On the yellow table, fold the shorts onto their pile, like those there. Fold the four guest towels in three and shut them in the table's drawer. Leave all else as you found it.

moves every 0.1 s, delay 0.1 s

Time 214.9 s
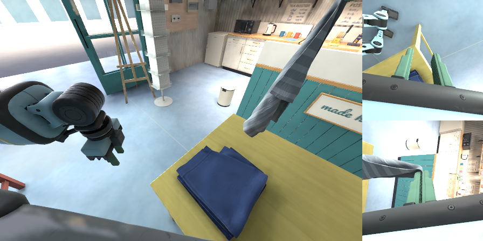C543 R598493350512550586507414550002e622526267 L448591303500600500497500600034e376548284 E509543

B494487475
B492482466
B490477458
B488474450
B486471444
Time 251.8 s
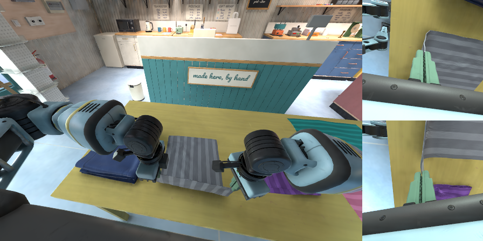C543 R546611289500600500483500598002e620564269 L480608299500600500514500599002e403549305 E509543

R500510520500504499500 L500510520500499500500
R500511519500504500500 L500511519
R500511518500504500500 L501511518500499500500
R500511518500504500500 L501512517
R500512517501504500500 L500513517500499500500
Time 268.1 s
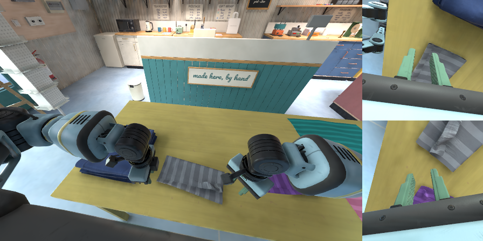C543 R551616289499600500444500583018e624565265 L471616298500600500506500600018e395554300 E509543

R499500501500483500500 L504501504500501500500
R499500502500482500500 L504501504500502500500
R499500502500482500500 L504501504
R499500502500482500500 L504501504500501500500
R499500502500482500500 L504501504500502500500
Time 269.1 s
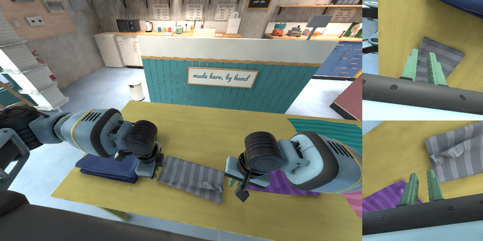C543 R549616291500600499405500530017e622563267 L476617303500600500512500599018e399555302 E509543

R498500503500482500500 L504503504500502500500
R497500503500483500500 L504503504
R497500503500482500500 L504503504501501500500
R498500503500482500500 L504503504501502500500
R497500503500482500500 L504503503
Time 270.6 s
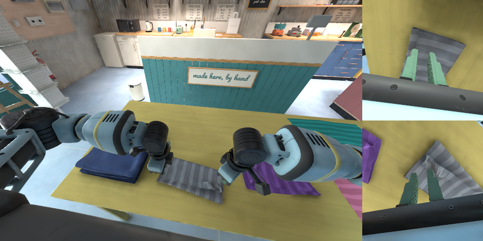C543 R544619297500600500426500433017e616561273 L482624309500600500519500598018e407558305 E509543

R493511505500482500500 L504507504500501500500
R493511505500482500500 L504508503500501500500
R493512505500482500500 L505509502500501500500
R493513505500483500500 L504509503500501500500
R493514505500482500500 L504509504500501500500
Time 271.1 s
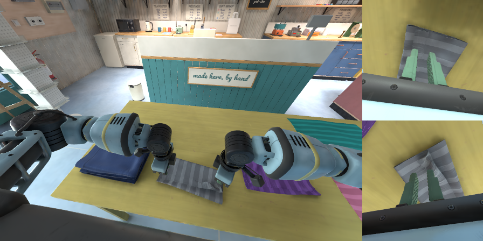C543 R540625300501600500452500412017e612564276 L485628311500600500521500598018e409561306 E509543

R493513505500483500500e492501506 L504508503500501500500
R494510504500486500500 L503507502e505500502
R495507503500490500500 L502505501
R498504501500495500500 L502502501
hold
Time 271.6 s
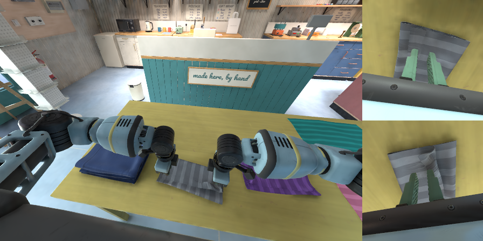C543 R537631302501600500477500403017e609564278 L486632312500600500522500597018e412561306 E509543

hold
hold
R500506500 L499505501
R499512500500500501500 L500510501500501500500
R499514500 L500511501
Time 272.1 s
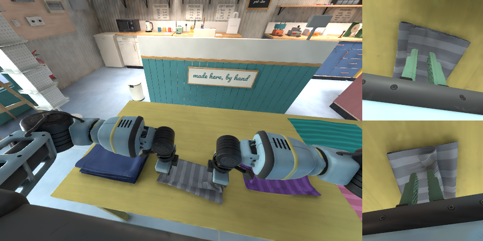C543 R537633302500600500477500403017e609566278 L486634312500600500523500597018e412563306 E509543

R500513500 L501510502
R500513499 L501511502
R499512499 L500511501
R499508500 L500506500
R500503500
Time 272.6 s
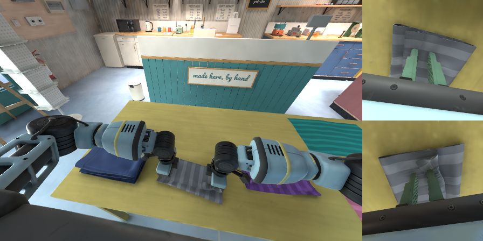C543 R537640302500600500477500403017e608569277 L486639313500600500523500597018e413565306 E509543

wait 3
R500501500 L500501501
R500501499500500501508 L500501500500500500506
R500501498 L500501498
R499502497500500500507 L499500497500500500513
R499502496 L498500496
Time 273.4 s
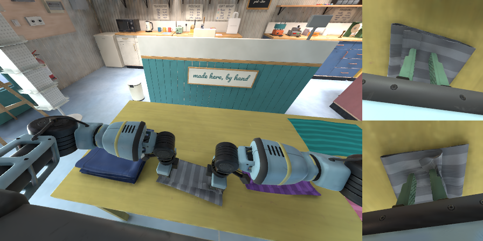C543 R537640301499600500477500403031e608569277 L486640313500600500523500597031e412566306 E509543

R499501495500500500508 L499500496500500500507
R499501495 L499501496
R499502496500500500507 L499501496500500500507
R499502496 L499502496
R499501495500500500508 L499502496500500500507
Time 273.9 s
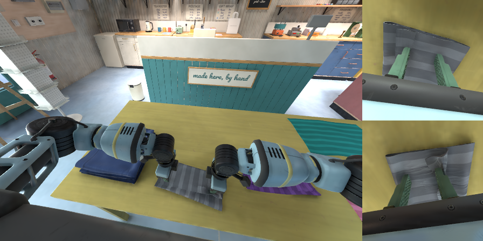C543 R536640299499600500477500403045e608570276 L486640311500600500523500597046e412566305 E509543

R499502495 L499501496
R500502496500500500507 L498501496500500500507
R500501496 L498502496
R500502496500500500507 L499502496500500500508
R499502496 L499501496
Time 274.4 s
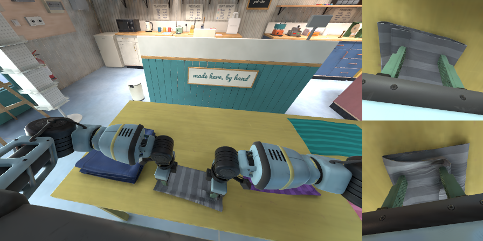C543 R536640297499600500477500403065e609570276 L485640309500600500523500597065e411566305 E509543

R499501496500500499508 L498502495500500500507
R499501496 L498502495
R500502497 L498501496
hold
hold
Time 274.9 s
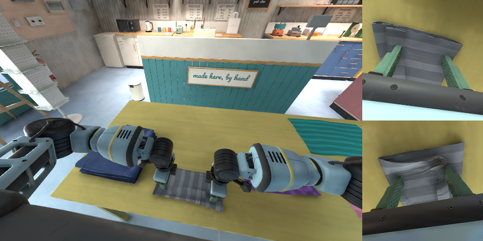C543 R535640295500600500477500403073e608571276 L485640306500600500523500597073e410567304 E509543

R500502499
hold
R500500499
R500495499 L499496500
R500489500 L500491500500499501500
R500485500500499500497 L501488500500499500497
R501486500 L501489500500499500500
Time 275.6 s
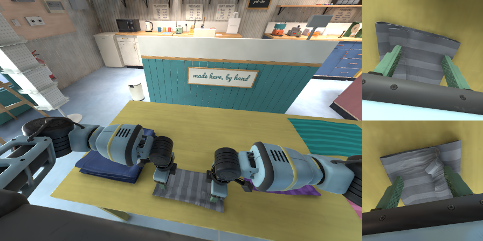C543 R535636295500600500478500402072e609569276 L485637306500600500522500597072e410565305 E509543

R500492500 L500493501
R500497500 L500497500
hold
hold
hold
R500501500500500500503 L500500500500500500503
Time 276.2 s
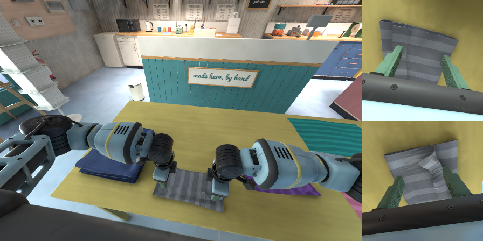C543 R535633295500600500478500402071e609568277 L485635306500600500521500598071e410564305 E509543

hold
R500500500
hold
R500500500500500500460 L500501500500500500460
R499500500500499500460 L502500499499499500460
R497499501499499500460 L504500498499498500460
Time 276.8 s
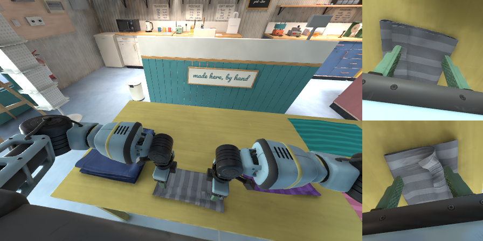C543 R535633295500600500478500402065e609568277 L485635306500600500521500598063e410564305 E509543

R496499502499499500460 L506500497499498500460
R495499502499498500469 L507500496498498500472
R494499501498498500500 L507499496498497501500
R495498501498499500500 L507499496498497501500
R496499501499499501500 L507499496499497500500
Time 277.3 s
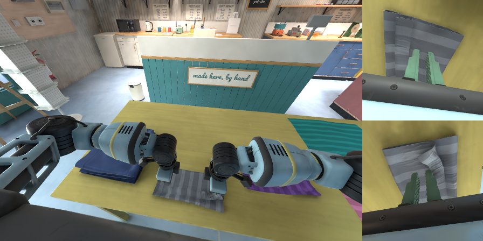C543 R533633295500600497481497402013e606568279 L489634304499600497517503599013e414565306 E509543

R497499501499499501500 L505500497499498500500
R498500501
hold
hold
hold
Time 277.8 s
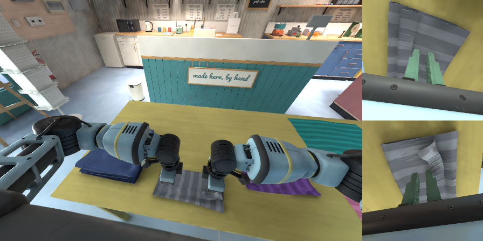C543 R531633296499600496482496402013e606568279 L490634303499600495514505599013e415566306 E509543

R500504500 L500503500
R500509500 L500506501
R500511500 L500508501
R500511501 L500507501500500499500
R500511501 L500507501
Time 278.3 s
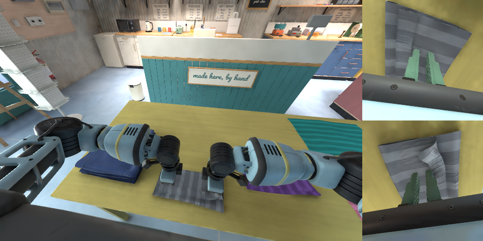C543 R531637296499600496482496402013e605570278 L490637304500600495514505599013e415568306 E509543

R500510501 L500507501
R501506501500499499500
R501502500 L500502500
R500500500500500500500
hold
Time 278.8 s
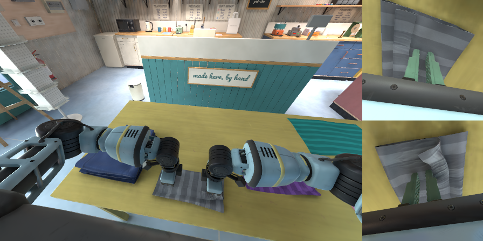C543 R532640296500600496483496402013e605571278 L490639304500600495514505599013e415569306 E509543

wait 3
R500501499500500500508 L500501500500500500508
R500502498 L500502498
R499502496500500500516 L500502496500500500511
R499503495 L499501495
R500502495500500500509 L499501496500500500508
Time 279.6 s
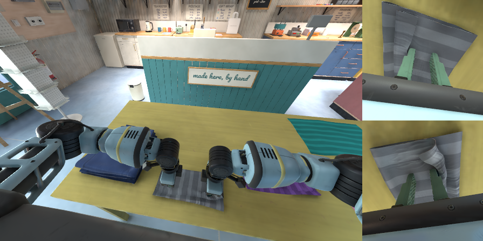C542 R531640295500600496482496402029e605572278 L490640303500600496514504599030e415569305 E509543

R500502495 L499501495
R500502496499500500508 L499501495500500500508
R499502494499500500500 L499501495
R499502495500500500508 L499501496500500500509
R499501494 L499501495
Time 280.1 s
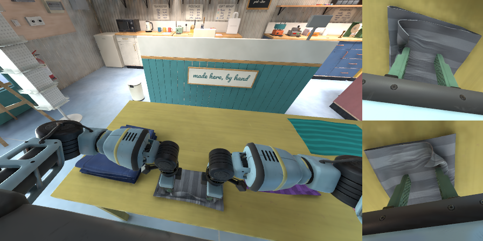C543 R531640293499600496483496402051e605572278 L490640300500600496515504599052e414570305 E509543

R500501495499500500509 L499501496500500500508
R500502495 L499501495
R500502496499500500508 L499501495499500501509
R499501495 L499501495
R499502495500500500508 L500501496499500500509
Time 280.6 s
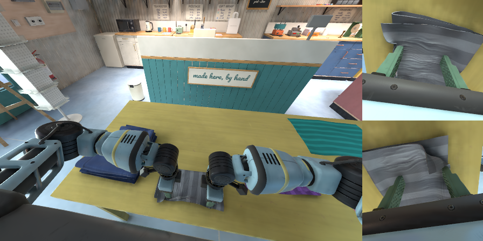C542 R531640290500600496483496402070e605573278 L489640298500600496514504599070e414570305 E509543

R499501494 L499501495
R499501495499500500509 L499501495500500500508
R499501495 L499501495
R499502495499500500508 L500501496499500500508
R499502495 L499501495
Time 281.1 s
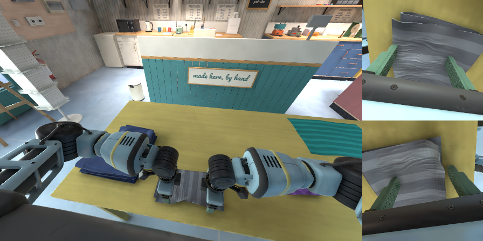C543 R530640288500600496483496402093e605573277 L489640295500600497515503599093e414570305 E509543

R499501495 L499501495
hold
hold
hold
R500493499500500500500 L500493500500500500500
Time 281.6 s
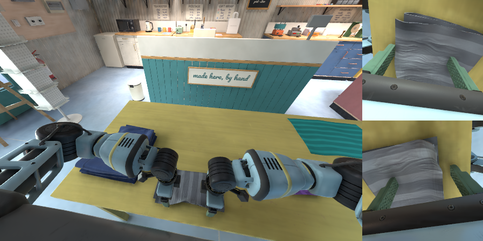C543 R530639286500600497483497402095e605573277 L489640294500600496515504599095e414571304 E509543

R501484499501501500465 L500484500501500500490
R502475501502501500500 L500475501502499500490
R503471501503501500500 L499471501502498500473
R505470502503502499500 L497470503502498500500
R508472503503502499500 L494472504501497500500
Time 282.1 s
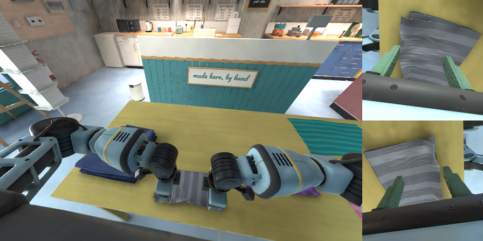C543 R531628286500600500481500402060e607567278 L488628294500600499513501599064e413564306 E509543

R512473504503502500500 L491473506500497500500
R516474505503503500500 L487475507499497500500e486481498
R520475507503503500500 L483476509500497500500
R524476508503503499500 L480476511500497500500
R528478508503503499500 L477478513500497501500
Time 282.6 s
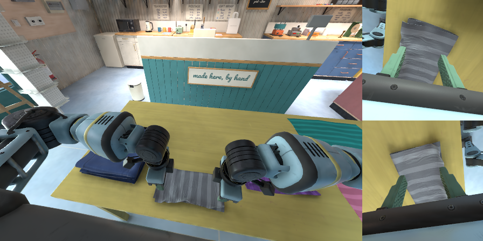C543 R539614290500600507476506403060e616558274 L481614298501600500507500600060e403555304 E509543

R531479509504502500500e525481479 L474479515500496501500
R534481511503502500500 L471481516500496500500
R537482512503503499500 L469483518500497500500
R541484513503503499500 L465484520500497501500
R542487512503502500500 L464486520500497501500
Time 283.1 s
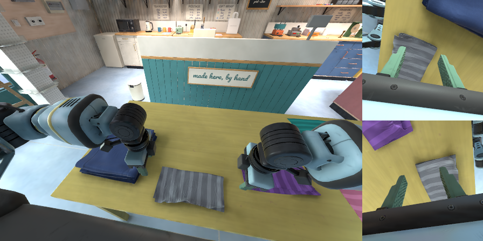C543 R558602295502599513471513405060e631550260 L466603307500600500500500600060e388549296 E509543

R536490511503502500500 L469490517500497500500
R526494509502502499500 L477494512
R514497505 L488498507
L496500503
hold
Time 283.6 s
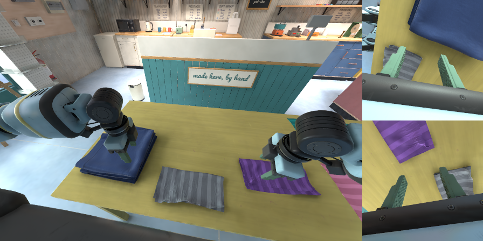C543 R573598300503599516469516406060e637548250 L453599313501600500497501600060e380547289 E509543

hold
hold
B499499500
B498497500
B496494500
R501500500 B495492500
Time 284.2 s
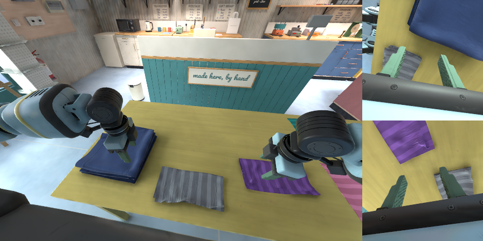C543 R573598300503599516469516406060e637548250 L453599313500600500497500600060e381547289 E509543

B493490500
B491488500
B490485500
B488483500
B487481500
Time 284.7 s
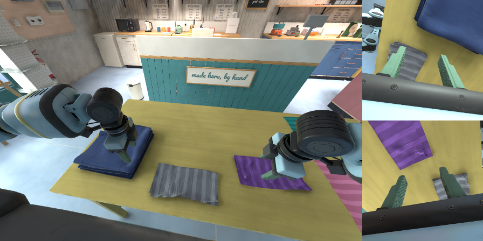C543 R573598300503599516469516406060e638548250 L453599313500600500497500600060e381547288 E509543

B486479500
B484477500
B482476500
B481474500
B481472500
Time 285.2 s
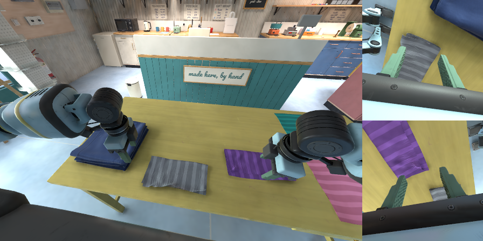C543 R573598300503599516469516406060e638548249 L453599313500600500497500600060e382547288 E509543

B480470500
B478469500
B477468500
B476466500
B476465500
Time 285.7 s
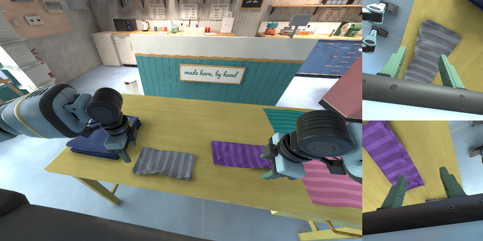C543 R573598300503599516469516406060e638548249 L453599313500600500497500600060e382547288 E509543

B475464501
B474463501
B474462500
B473462500
B473461500
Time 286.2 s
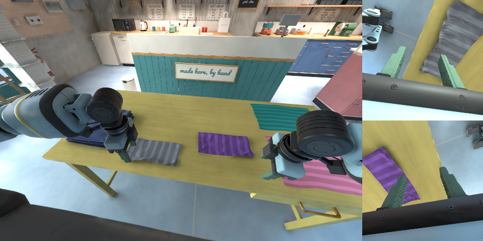C542 R573598300503599516469516406060e638549249 L453599313500600500497500600060e382547288 E509543

B473461500
B472461500
B472461500
B472460500
B472460500
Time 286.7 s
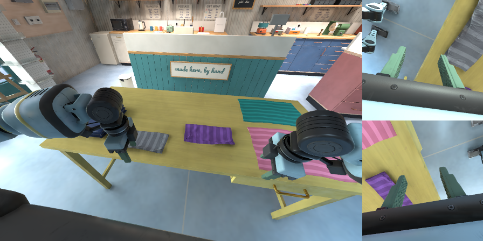C543 R573598300503599516469516406060e639548249 L453599313500600500497500600060e383547287 E509543

B473461500
B473461500
B473461500
B473462500
B474463500
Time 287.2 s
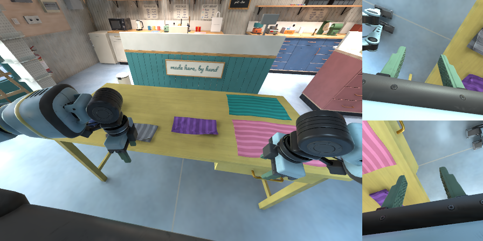C543 R573598300503599516469516406060e638548249 L453599313500600500497500600060e382547287 E509543

B475464500
B476465500
B477467500
B477468500
B478469500
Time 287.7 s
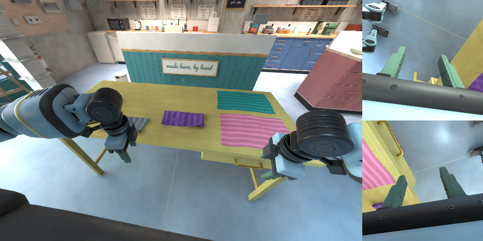C543 R573599300503599516469516406060e638548249 L453599313500600500497500600060e382547288 E509543

B479470500
B481472500
B482474501
B483476501
B484477500
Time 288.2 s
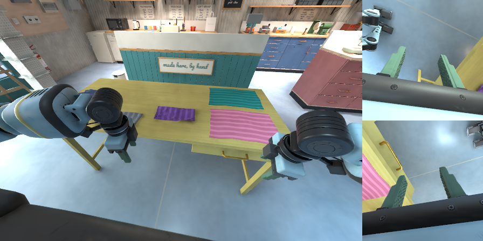C543 R573599300503599516469516406060e637548250 L453599313500600500497500600060e381547288 E509543

B485479500
B487481500
B488483500
B490486500
B492488500
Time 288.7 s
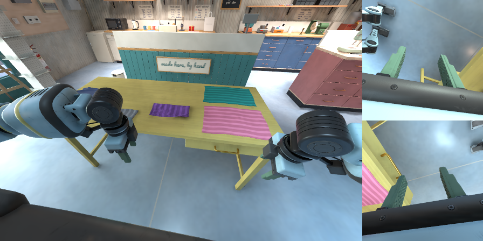C543 R573599300503599516469516406060e637548250 L453599313500600500497500600060e381547289 E509543

B493490500
B494492500
B496495500
B498497500
hold
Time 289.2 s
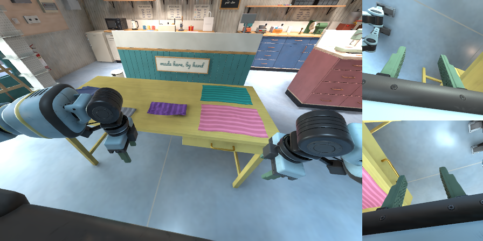C542 R573598300503599516469516406060e636549251 L453599313500600500497500600060e380547289 E508543

hold
hold
hold
R499506505503499499476
R497513512507498498500
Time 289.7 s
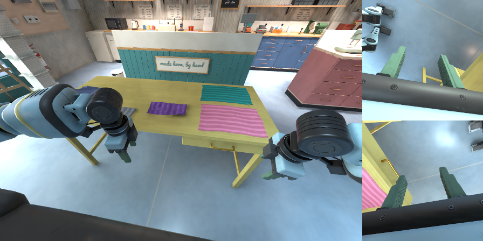C542 R573600301503598518469518407052e636549251 L453599313500600500497500600060e380547289 E509543

R495521519510498498500
R494527524513497497500
R494529526514497496500
R494528527514497496500
R495528527515497497500
